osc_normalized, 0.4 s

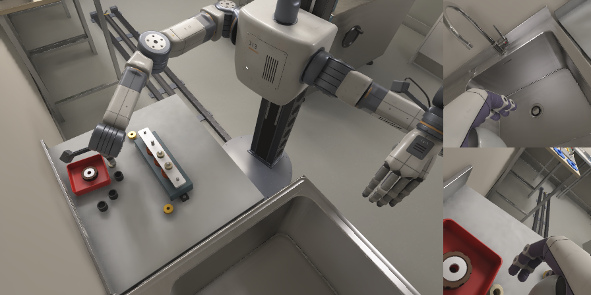R 667 -159 903, -1 1 -100, -31 -95 0, 36, tips 15 21 124, 24 72 125, 7 73 125, -10 40 66, -21 39 59. L 323 480 1110, 0 0 -100, -100 0 0, 96, tips 15 12 123, 21 -106 124, 4 -106 125, -13 -107 122, -28 -104 102. Base. Camera 833 411 1673, -46 -36 -81, -67 74 5

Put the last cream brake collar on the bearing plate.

[0.018, -0.022, -0.115, -0.005, -0.003, -0.086, 0.24, 0.000, 0.000, 0.000, 0.000, 0.000, 0.000, 0.000, 0.000, 0.000, 0.000, 0.000, 0.000, 0.000, 0.000, 0.000, 0.000, 0.000, 0.000, 0.000, 0.000, 0.000, -1.00, 0.000, 0.000, 0.000, 0.000, 0.000, 0.000, 0.000, 0.000, 0.000, 0.000, 0.000, 0.000, 0.000, 0.000, 0.000, 0.000, 0.000, 0.000]
